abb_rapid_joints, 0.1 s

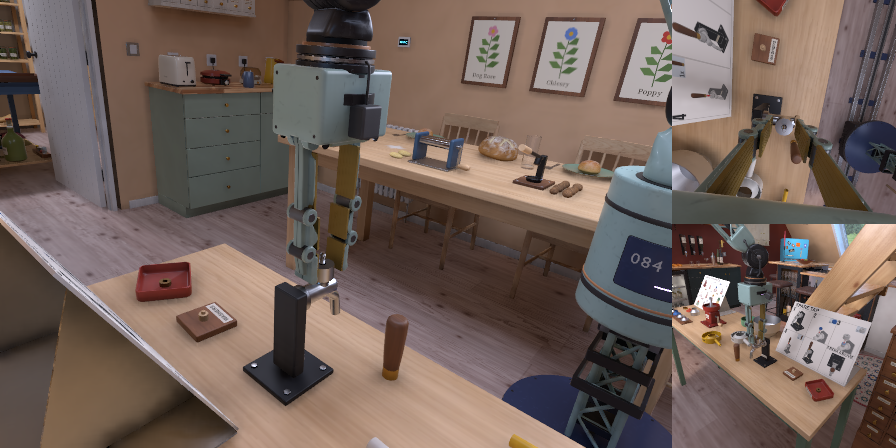R joints 21 46 90 0 44 -112, 830 -310 162, 0 0 -100, -100 -1 0, 45. Torso joints 156. Camera 1210 48 421, -69 -62 -37, -68 73 7
MoveAbsJ [21.1,45.7,89.9,-0.1,44.4,-111.6], vmax, fine, tool0;
g_MoveTo 45.1;
Set_torso [155.7];

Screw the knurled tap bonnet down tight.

MoveAbsJ [21.1,45.7,89.9,-0.1,44.4,-112.3], vmax, fine, tool0;
